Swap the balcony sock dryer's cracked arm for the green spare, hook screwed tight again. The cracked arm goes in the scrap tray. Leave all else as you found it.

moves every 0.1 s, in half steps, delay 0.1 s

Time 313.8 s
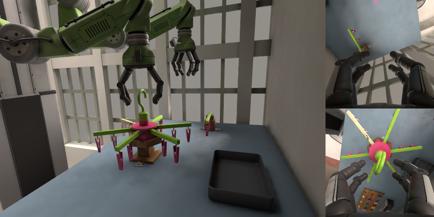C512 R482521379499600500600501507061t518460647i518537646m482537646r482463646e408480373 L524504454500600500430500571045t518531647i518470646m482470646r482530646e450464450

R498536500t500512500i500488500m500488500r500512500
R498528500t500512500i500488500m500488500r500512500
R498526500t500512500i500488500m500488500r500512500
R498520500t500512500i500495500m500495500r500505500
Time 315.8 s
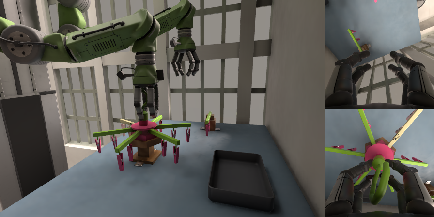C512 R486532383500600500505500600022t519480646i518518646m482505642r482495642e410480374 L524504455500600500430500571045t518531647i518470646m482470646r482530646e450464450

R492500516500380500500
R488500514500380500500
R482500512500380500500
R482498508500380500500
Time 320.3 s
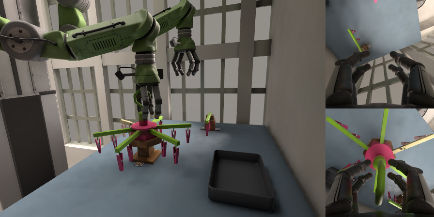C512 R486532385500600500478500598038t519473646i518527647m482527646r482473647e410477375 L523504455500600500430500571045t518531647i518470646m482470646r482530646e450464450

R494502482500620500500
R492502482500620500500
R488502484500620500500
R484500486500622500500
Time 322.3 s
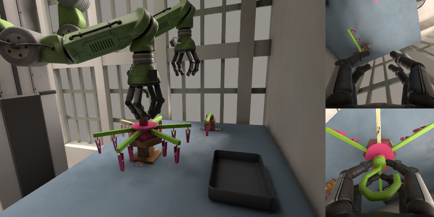C512 R485532381500600500569501573024t519480646i518520646m482507642r482493642e409481373 L524504454500600500430500571045t518531647i518470646m482470646r482530646e450464450

R504500518500378500500
R500498518500378500500
R496500518500378500500
R492500516500380500500
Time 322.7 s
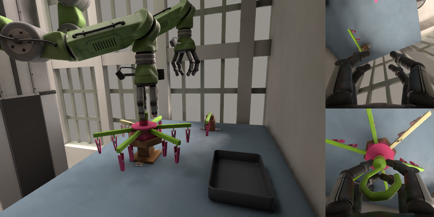C512 R486532384500600500489500599023t519480646i518520646m482507642r482493642e410478374 L524504454500600500430500571045t518531647i518470646m482470646r482530646e450464450

R488498516500378500500
R486500514500378500500
R484500510500380500500
R480500506500380500500
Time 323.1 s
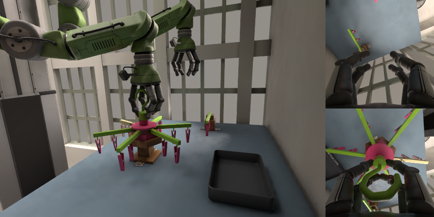C512 R484532387500600500417500556023t519481646i518520646m482507642r482493642e409477376 L523504455500600500430500571045t518531647i518470646m482470646r482530646e450464450

R480500504500378500500
R480500500500378500500
R480498496500378500500
R480500492500378500500
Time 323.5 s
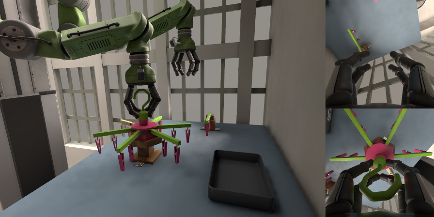C512 R481532388500600500404500474023t519481646i518520646m482507642r482493642e405476376 L523504455500600500430500571045t518531647i518470646m482470646r482530646e450464450

R482500488500378500500
R486500484500378500500
R490500482500380500500
R494500482500380500500
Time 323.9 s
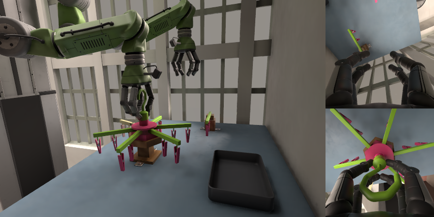C512 R478532385500600500458500409023t519481646i518520646m482507642r482493642e402475375 L523504455500600500430500571045t518531647i518470646m482470646r482530646e450464450

R496500482498378500500
R500500482498378500500
R504500482500386500500
R502498488500428500500
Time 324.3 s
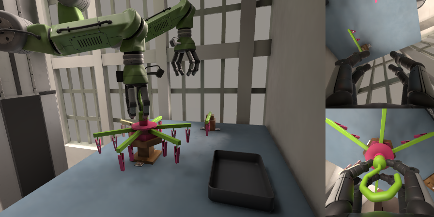C512 R478532382500600500541500409023t519481646i518520646m482507642r482493642e401472373 L523504454500600500430500571045t518531647i518470646m482470646r482530646e450464450

R500500496500472500500
R498500500
hold
hold
hold
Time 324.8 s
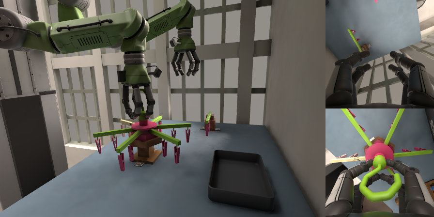C512 R478532381499600500560500420023t519481646i518520646m482507642r482493642e402470373 L523504455500600500430500571045t518531647i518470646m482470646r482530646e450464450

hold
R496500500
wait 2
R496500500500502500500t500509497i501488496m500498499r500502499
R496500500500510500500t500503499i500496499m500499500r500501500
R494500502500524498500t500499500i500501500m500501500r500499500
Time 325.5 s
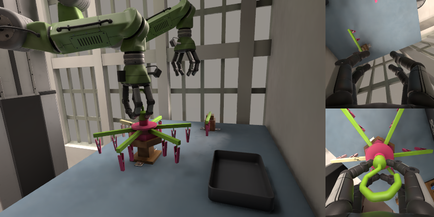C512 R478532381499600500559500419024t519481646i518520646m482507642r482493642e402470373 L523504455500600500430500571045t518531647i518470646m482470646r482530646e450464450

R494500506500544498500t500499500i500501500
R492500510500576500500t500498500i500502500m500502500r500498500
R494500514500602500500t500498500i500502500m500503500r500497500
R496500518500616500500t500494500i500505500m500509501r500491501
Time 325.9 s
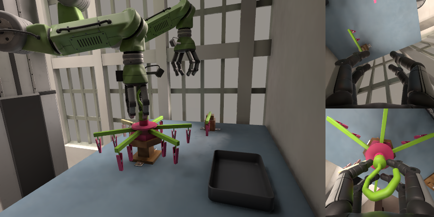C512 R477531383500600500522500402028t519478646i518522646m482508642r482492642e401472373 L523504454500600500430500571045t518531647i518470646m482470646r482530646e450464450

R500502518500618500500t500493500i500505500m500514503r500486503
R504502516500620500500t500496500i500503500m500514503r500486503
R508500514500620500500t499500500m500510503r500490503
R510500512500620498500t500501500m500506502r500494502
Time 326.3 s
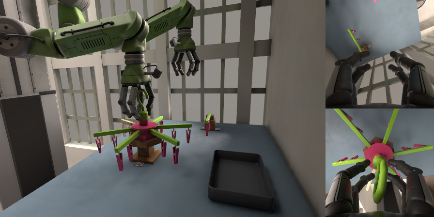C512 R478532386499600500441499419039t519472647i518527646m482522645r482478645e402475375 L523504455500600500430500571045t518531647i518470646m482470646r482530646e450464450

R512500510500620498500t500501500
R514502506500618500500r500498500
R516500502500618500500m500501500
R516502498500620500500m500501500r500499500
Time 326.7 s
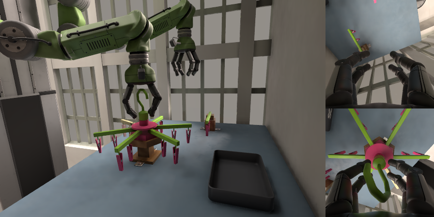C512 R481531388499600500400499490038t519473647i518527646m482526646r482474647e405477376 L523504455500600500430500571045t518531647i518470646m482470646r482530646e450464450

R514500496500620498500
R512500492500620500500
R510500488500618500500
R508502484500620500500
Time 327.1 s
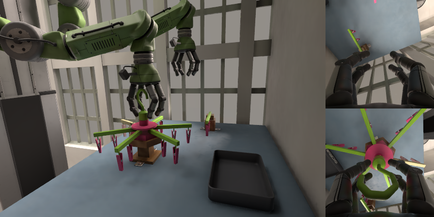C512 R485531387499600500428499569038t519473647i518527646m482527646r482473647e408478376 L523504455500600500430500571045t518531647i518470646m482470646r482530646e450464450

R506502482500620498500
R502500482500620498500
R498500482500618500500
R492502482500618500500
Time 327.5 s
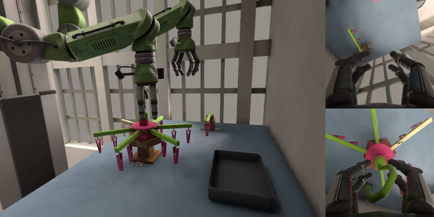C512 R486531383500600500505500600038t519473647i518527646m482527646r482473647e410479374 L523504454500600500430500571045t518531647i518470646m482470646r482530646e450464450

R490502484500618500500
R488500486500620500500
R486500488500620500500
R482502490500618500500
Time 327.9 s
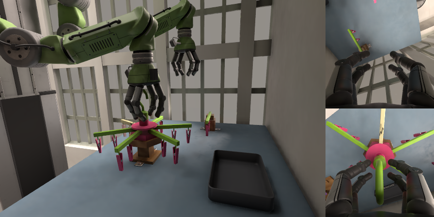C512 R484531380500600500578500562038t519473647i518527646m482527646r482473647e409482373 L523504455500600500430500571045t518531647i518470646m482470646r482530646e450464450

R480502494500610500500
R486502496500572500500
R494500498500530500500
R498500500
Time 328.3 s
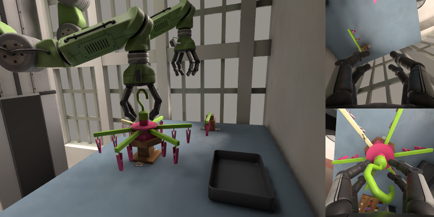C512 R482531379500600500600500504038t519473647i518527646m482527646r482473647e406485372 L523504455500600500430500571045t518531647i518470646m482470646r482530646e450464450

hold
R498502500500498500500t500503500i500498500m500497500r500503500
R498502500500492500500t500508500i500492500m500492500r500508500
R500502500500486500500t500509500i500491500m500492500r500509500
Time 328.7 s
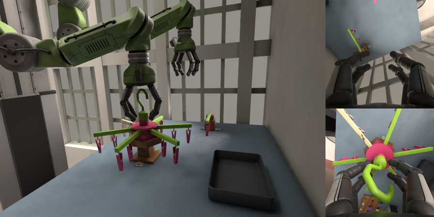C512 R482531379500600500600500504035t519475647i518526646m482525646r482474647e407485372 L523504455500600500430500571045t518531647i518470646m482470646r482530646e450464450

R502502500500478500500t500504499i500494499m500494499r500506499
R504502500500464500500t500507497i500489496m500490496r500510496
R510502502500432498500t500511495i500484494m500486494r500514494
R512500506500400498500
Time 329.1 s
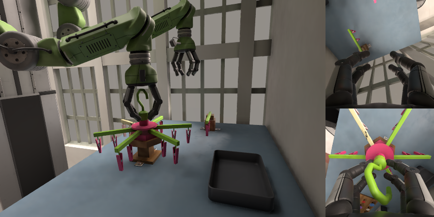C512 R483532379500600500597500525024t519480646i518520646m482515644r482485644e407484372 L523504455500600500430500571045t518531647i518470646m482470646r482530646e450464450

R512500510500384500500t500511497i500484495m500492498r500508498
R510500514500380500500
R508500516500380500500
R504500518500380500500
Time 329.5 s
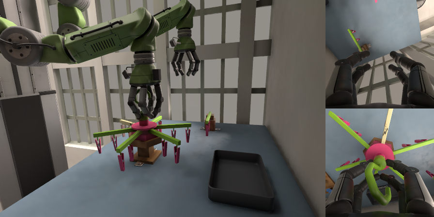C512 R486532381500600500548500588023t519480646i518519646m482507642r482493642e410481373 L523504455500600500430500571045t518531647i518470646m482470646r482530646e450464450

R500500518500380500500
R496500518502380500500
R492500516502380500500
R488500516500380498500
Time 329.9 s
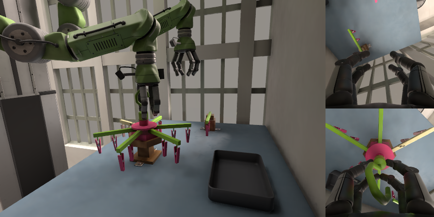C512 R486532385500600500465500594023t519480646i518519646m482507642r482493642e410479375 L523504455500600500430500571045t518531647i518470646m482470646r482530646e450464450

R486500514500380498500
R484500510500380500500
R482500506500380500500
R480500504500380500500
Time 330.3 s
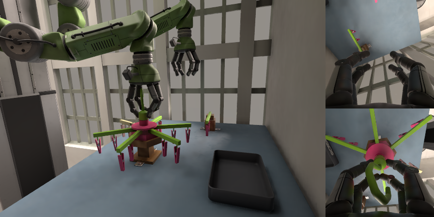C512 R483532388500600500406500535023t519481646i518520646m482507642r482493642e408478376 L523504455500600500430500571045t518531647i518470646m482470646r482530646e450464450

R480500500500380500500
R480500496500380500500
R482500492500378500500
R484500488500378500500
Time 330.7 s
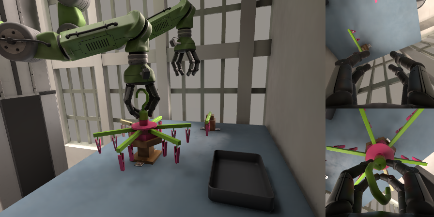C512 R480531388500600500412500452023t519481646i518520646m482507642r482493642e404478376 L523504454500600500430500571045t518531647i518470646m482470646r482530646e450464450

R486500486500380500500
R490502484500380500500
R494500482500380500500
R496500482500380500500
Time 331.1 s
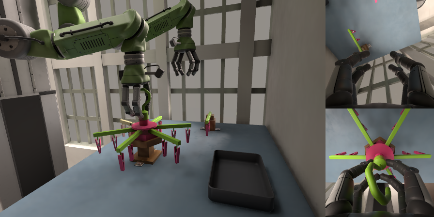C512 R478531385500600500479500402023t519481646i518520646m482507642r482493642e402476374 L523504454500600500430500571045t518531647i518470646m482470646r482530646e450464450

R500502482500380500500
R504500484500388500500
R504500490500428500500
R500500496500470498500
